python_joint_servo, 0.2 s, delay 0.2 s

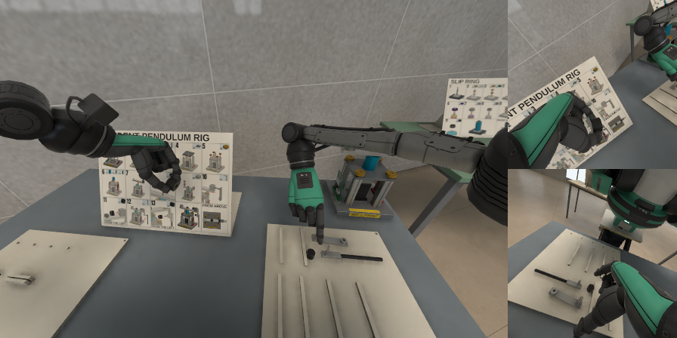R joints 114 15 -110 66 127 -112 -120, 496 -111 855, -2 -28 -96, -100 9 0, 70, tips 15 -12 123, 15 103 124, 6 44 75, -9 40 66, -22 39 59. L joints 145 85 -113 128 93 -63 39, 474 231 976, -3 -25 -97, -98 18 -1, 12, tips 15 -28 124, 16 -66 125, 6 -44 65, -10 -42 58, -22 -41 52. Torso joints 154. Base. Head 6 21. Camera 203 11 1209, 81 10 -57, 10 -99 -3
right.servo_j([1.983, 0.266, -1.918, 1.152, 2.223, -1.952, -2.087])
right.gripper.move(0.070)
right.move_thumb(0.015, -0.012, 0.123)
right.move_index(0.015, 0.103, 0.124)
right.move_middle(0.006, 0.044, 0.075)
right.move_ring(-0.009, 0.040, 0.066)
right.move_little(-0.022, 0.039, 0.059)
left.servo_j([2.532, 1.486, -1.978, 2.228, 1.619, -1.099, 0.687])
left.gripper.move(0.012)
left.move_thumb(0.015, -0.028, 0.124)
left.move_index(0.016, -0.066, 0.125)
left.move_middle(0.006, -0.044, 0.065)
left.move_ring(-0.010, -0.042, 0.058)
left.move_little(-0.022, -0.041, 0.052)
torso.move(0.154)
base.move(0.000, 0.000, 0.000)
head.move(0.107, 0.362)

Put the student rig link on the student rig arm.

right.servo_j([1.951, 0.275, -1.921, 1.161, 2.202, -1.927, -2.093])
right.gripper.move(0.046)
right.move_thumb(0.015, 0.003, 0.125)
right.move_index(0.015, 0.082, 0.126)
right.move_middle(0.007, 0.044, 0.075)
right.move_ring(-0.009, 0.041, 0.066)
right.move_little(-0.021, 0.039, 0.059)
left.servo_j([2.532, 1.487, -1.973, 2.223, 1.629, -1.096, 0.684])
left.gripper.move(0.000)
left.move_thumb(0.016, -0.036, 0.122)
left.move_index(0.016, -0.058, 0.124)
left.move_ring(-0.010, -0.042, 0.057)
left.move_little(-0.021, -0.041, 0.052)
